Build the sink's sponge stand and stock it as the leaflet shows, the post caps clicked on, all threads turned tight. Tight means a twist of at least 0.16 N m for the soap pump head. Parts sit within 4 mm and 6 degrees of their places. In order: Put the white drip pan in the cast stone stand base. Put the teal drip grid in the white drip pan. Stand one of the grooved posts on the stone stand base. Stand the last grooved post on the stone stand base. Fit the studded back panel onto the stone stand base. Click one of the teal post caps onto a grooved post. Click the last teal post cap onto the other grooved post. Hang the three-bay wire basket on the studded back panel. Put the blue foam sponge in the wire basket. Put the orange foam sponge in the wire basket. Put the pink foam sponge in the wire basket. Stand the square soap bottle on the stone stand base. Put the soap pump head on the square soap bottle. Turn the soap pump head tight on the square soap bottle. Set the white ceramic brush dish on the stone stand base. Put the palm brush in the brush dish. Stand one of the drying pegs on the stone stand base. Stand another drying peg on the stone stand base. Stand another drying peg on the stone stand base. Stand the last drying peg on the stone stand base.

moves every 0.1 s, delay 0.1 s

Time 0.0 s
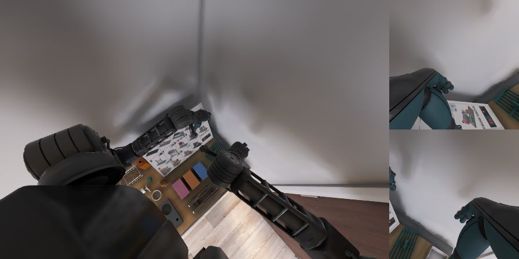C567 R535643275500600500577500563096t515488623i521606624m504606625r487607622e585596198 L507664320500600501423500437096t515512623i521394624m504394625r487393622e413649267

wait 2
Ri501500500r500489501
Ri502500500m501500500r500458494
Rm502500500r502437467
Rm502500500r503451448
Ri501500500r502480459
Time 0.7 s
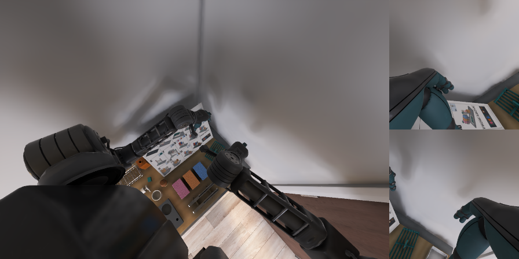C567 R535643275500600500577500563096t515488623i523605624m505606625r488560612e585596198 L507664320500600501423500437096t515512623i521394624m504394625r487393622e413649267

Rr501497481
Rr500499493
Rr500500495
Rr500501496 L503506497497502496500
L508515492493506490500
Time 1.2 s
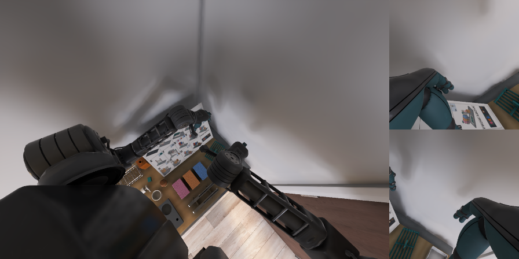C567 R535643275500600500577500563096t515488623i524605624m506606625r490539568e585596198 L507664320500600501423500437096t515512623i521394624m504394625r487393622e413649267

L510521486489509485500
L510521480486510481500
L507516472484510480500
L504510463483510481500
L501505455482510484500
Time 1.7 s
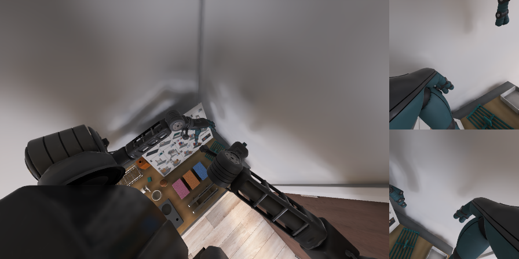C567 R535643275500600500577500563096t515488623i524605624m506606625r490540566e585596198 L513673308527593476415512449096t515512623i521394624m504394625r487393622e405647262

L500502448482511487500e483491486
L498501445484512491500e486492487
L496501444487513494500e488493488
L494501450490512497500
L494501461494508498500
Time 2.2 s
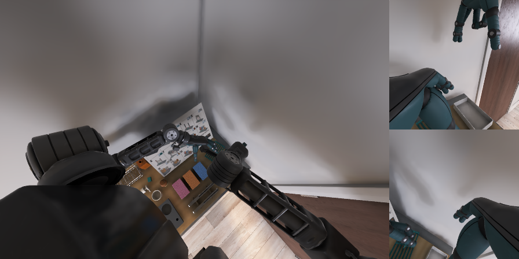C567 R535643275500600500577500563096t515488623i524605624m506606625r490540566e585596198 L512674279534576445408515465096t515512623i521394624m504394625r487393622e396642254

L496500476497505499500
L499500489
hold
hold
hold
B498500503
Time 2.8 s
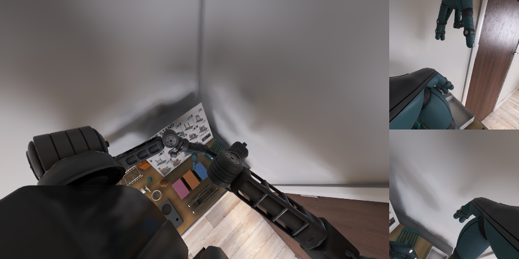C567 R535643275500600500577500563096t515488623i524605624m506606625r490540566e585596198 L511674270531574440406515470096t515512623i521394624m504394625r487393622e393641252

B493500511
L499500500 B487500523
B480500536
B473501546
B466502556
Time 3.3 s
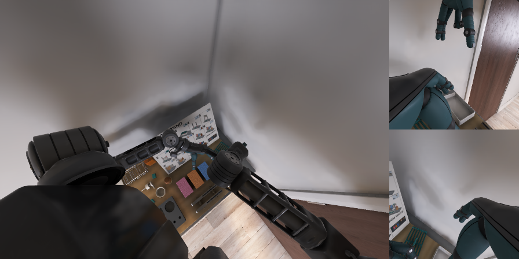C567 R535638281500600500576500565096t515488623i524605624m506606625r490540566e587592204 L511669276532574441407515468096t515512623i521394624m504394625r487393622e396637257

B461504564
B458506571
B455509575
B453512579
B452515581
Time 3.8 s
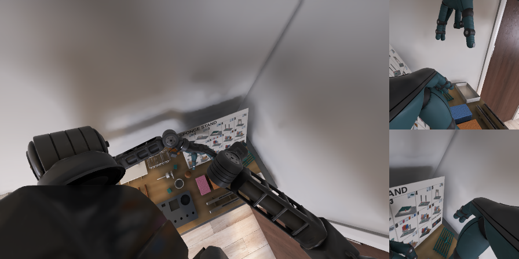C567 R533638280500600500575500566096t515488623i524605624m506606625r490540566e588592202 L509669274533573441407515466096t515512623i521394624m504394625r487393622e396636255

B454517580
B456519578
B460521574
B465522568
B470520561
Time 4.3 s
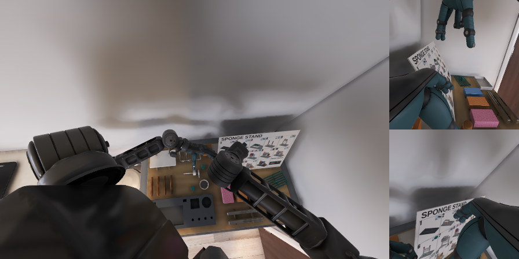C567 R533638278500600500575500566096t515488623i524605624m506606625r490540566e586591199 L508669272533574441407515467096t515512623i521394624m504394625r487393622e395636253

B475518552
B481516543
B487512532
B492507520
hold
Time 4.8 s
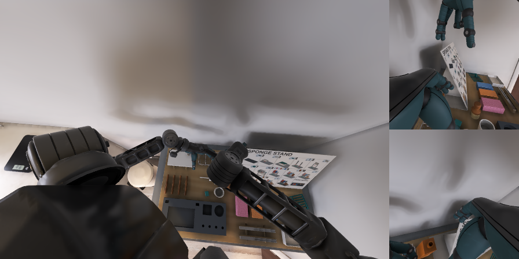C568 R536638276500600500577500564096t515488623i524605624m506606625r490540566e586591198 L512669271531574440406515469096t515512623i521394624m504394625r487393622e395636253

hold
hold
R510508491498499499500e508488492 B500501501
R521517481497499498500e513484481
R531522472495500496500e514491471
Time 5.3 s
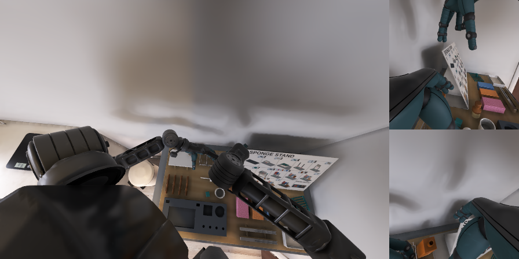C568 R540640273501600499577500564096t515488623i524605624m506606625r490540566e587590197 L513669271531574440406515470096t515512623i521394624m504394625r487393622e395636253

R534524466492502496500
R537524464491505497500
R538522463491507498500
R538521462492508499500
R538520461494510500500
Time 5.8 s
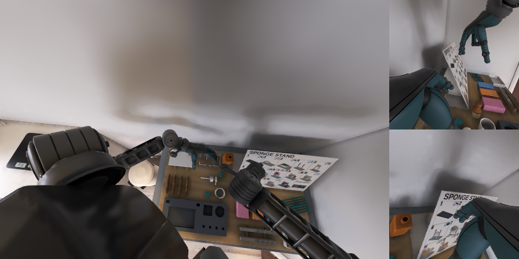C568 R559652254505599485582504558096t515488623i524605624m506606625r490540566e594587180 L513669270531574440406515470096t515512623i521394624m504394625r487393622e395636253

R539518460496513502500
R539517459497515505500
R539516458498518507500
R538516457499521508500
R538515457500525508500
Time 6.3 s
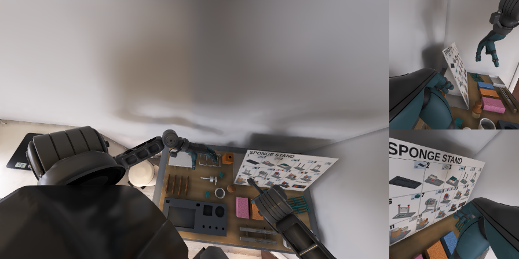C568 R579661233492597479593515533096t515488623i524605624m506606625r490540566e595585156 L513669270531574440406515470096t515512623i521394624m504394625r487393622e395636253

R538516457500529509500
R537516460500531509500
R535516463500532509500
R532516467500533508500
R531517469499533506500
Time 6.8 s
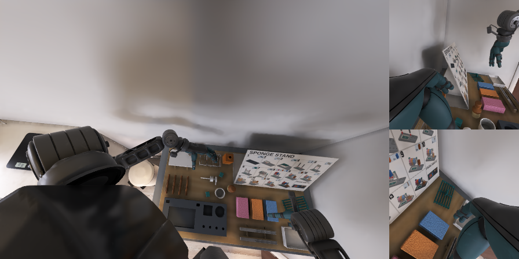C568 R595669214469594489595529487096t515488623i524605624m506606625r490540566e591583136 L513669270531574440406515470096t515512623i521394624m504394625r487393622e395636253

R530518472498533504500
R529519473497533503500
R528519475497534502500
R528520477495534500500
R528521478493533497500
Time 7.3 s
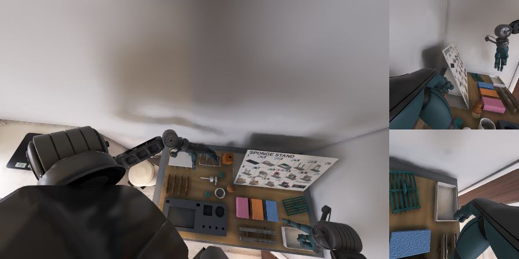C568 R611679199460591509566535434096t515488623i524605624m506606625r490540566e589585133 L513669270531574440406515470096t515512623i521394624m504394625r487393622e395636253

R529522479492532495500
R529523479491531493500
R529523480489530490500
R528523481488528487500
R527521481487525485500
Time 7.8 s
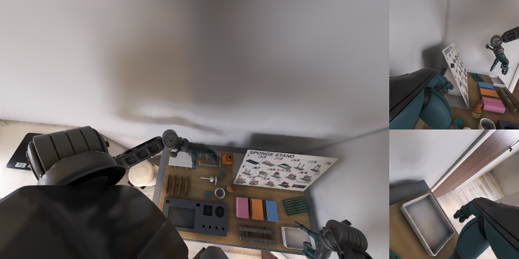C568 R627691188477596514519519404096t515488623i524605624m506606625r490540566e590592141 L513669270531574440406515470096t515512623i521394624m504394625r487393622e395636253

R522517485488520486500
R516512489491514488500
R509507494495507493500
hold
hold
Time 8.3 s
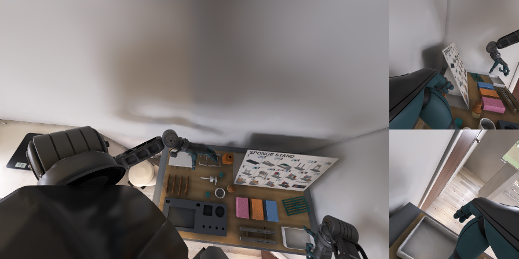C568 R638699181500600500489500401096t515488623i524605624m506606625r490540566e590599152 L513669270531574440406515470096t515512623i521394624m504394625r487393622e395636253

R500500500500500500500
R500500500
hold
R499502501
R499514501
R498526501500499500500
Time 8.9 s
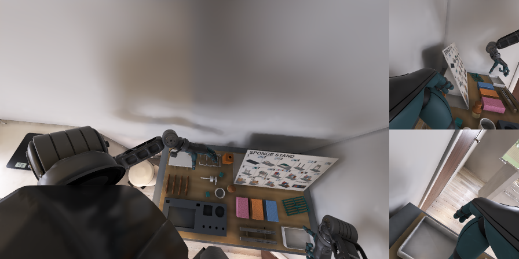C568 R638699181500600500489500401096t515488623i524605624m506606625r490540566e590599152 L513669270531574440406515470096t515512623i521394624m504394625r487393622e395636253

R498529501
R499525500
R500514500
R500505500
R501500500
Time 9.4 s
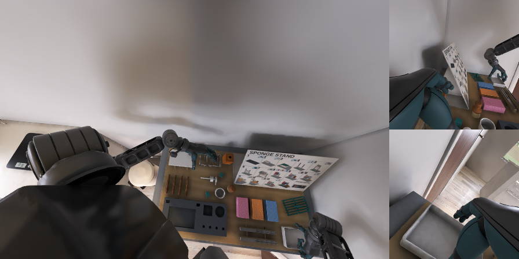C568 R637711181500600500490500401096t515488623i524605624m506606625r490540566e587606160 L513669271531574440406515470096t515512623i521394624m504394625r487393622e395636253

Rt500505501i500493501m500495500
Ri500492501
Rt500505501i500493500m500495500
Rt500506500i500495500m500495500
Rt500506500i500494500m500495500
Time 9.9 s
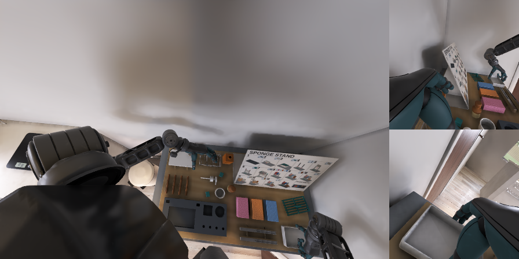C568 R637711181500600500490500401091t515493624i524597625m506601625r490540566e587606160 L513669270531574440406515470096t515512623i521394624m504394625r487393622e395636253

Rt500501500i500499500m500495500
Rt500500501m500495500
Rt500507501i500496501m500499500
Rt500516502i500493501m500497500r500500498
Rt501523501i499489501m500493500r500500497
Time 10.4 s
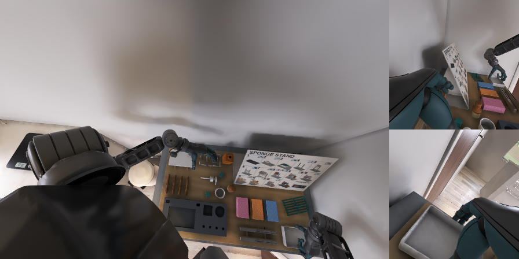C568 R637711181500600500490500401087t515495624i524596625m506597625r490540566e587606160 L513669270531574440406515470096t515512623i521394624m504394625r487393622e395636253

Rt501523501i499487501m500490500r500500497
Rr500500497
Rr500500497
Rr500500497
hold
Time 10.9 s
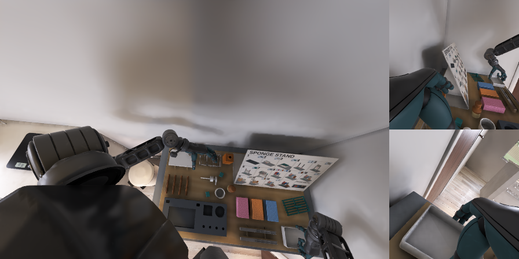C568 R637711181500600500490500401085t515497624i524596625m506597625r490540561e587606160 L513669270531574440406515470096t515512623i521394624m504394625r487393622e395636253

Rr500501497
hold
hold
R500500499r500501498
hold
hold
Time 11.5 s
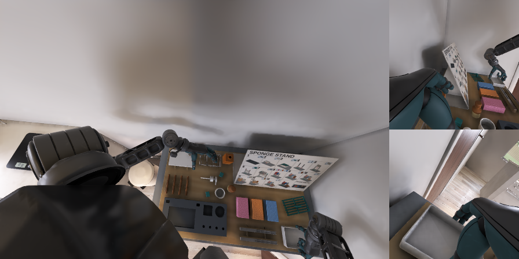C568 R637711181500600500490500401085t515497624i524596625m506597625r490542556e587606160 L513669270531574440406515470096t515512623i521394624m504394625r487393622e395636253

hold
R500485500
R498471500501501500500
R490467500503504500500
R476473500504509500500
R458481500506515501500
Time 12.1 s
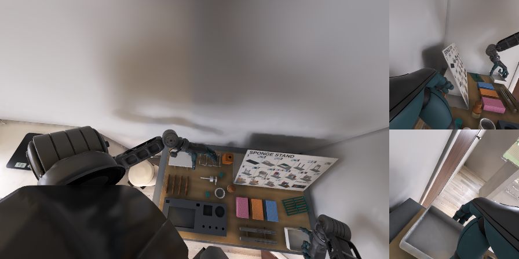C568 R637704181501600501489501401085t515497624i524596625m506597625r490542556e589600152 L513669270531573440406515470096t515512623i521394624m504394625r487393622e395636253

R446488500508520501500
R440493501508523501500
R439494503507526502500
R439496504506528503500
R439498505505530504500
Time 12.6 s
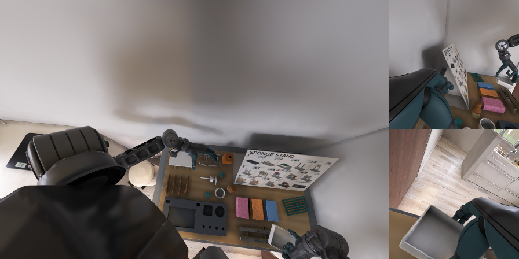C568 R609695182503599514453513413085t515497624i524596625m506597625r490542556e586594133 L513669271531574440406515470096t515512623i521394624m504394625r487393622e395636253

R439499508503532505500
R440499511502533506500
R442501513501534507500
R444502515501535508500
R446503517500535509500
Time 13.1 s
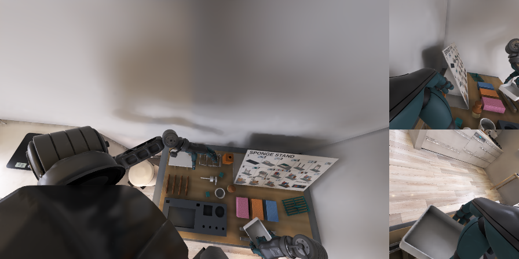C568 R577694187504599517413512453085t515497624i524596625m506597625r490542556e581592123 L513669270531574440406515470096t515512623i521394624m504394625r487393622e395636253

R448504519499534510500
R451504519499534511500e496504497
R454504518498534511500
R457503516498534511500
R458504515498534511500
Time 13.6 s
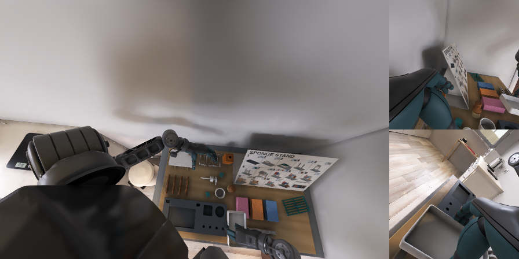C568 R551695196496599514401495513085t515497624i524596625m506597625r490542556e579594120 L513669270531574440406515470096t515512623i521394624m504394625r487393622e395636253

R461504511499534510500
R463504507501534509500
R466504502502532507500
R468503498502531505500
R469501496502530505500
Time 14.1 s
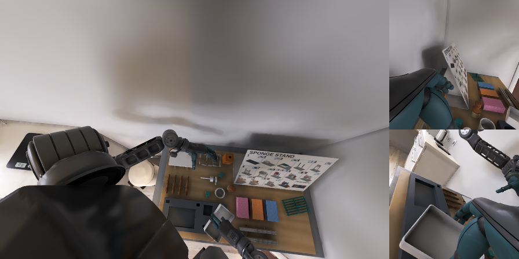C568 R530697201488598518428479566085t515497624i524596625m506597625r490542556e574595114 L513669270531574440406515470096t515512623i521394624m504394625r487393622e395636253

R469499494501529505500
R469498493499526503500e495505498
R468498493497524500500e496510502
R464500496496522499500e492522505
R457501500495520499500
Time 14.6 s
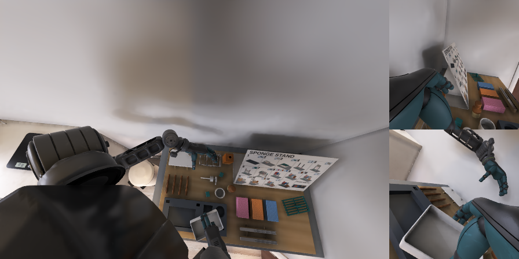C568 R514696199493597522470476593085t515497624i524596625m506597625r490542556e569597111 L513669271531574440406515470096t515512623i521394624m504394625r487393622e395636253

R452500510495518500500
R449498517495517503500
R452495518495516506500
R461494516495514507500
R476504510496510505500
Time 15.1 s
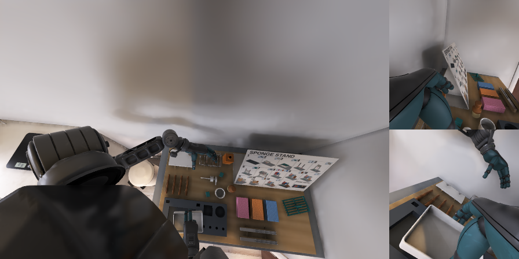C568 R492696203496599516501484599085t515497624i524596625m506597625r490542556e558618117 L513668271531574440406515470096t515512623i521394624m504394625r487393622e395636253

R490514505497505503500
R498512501
hold
hold
R500500500
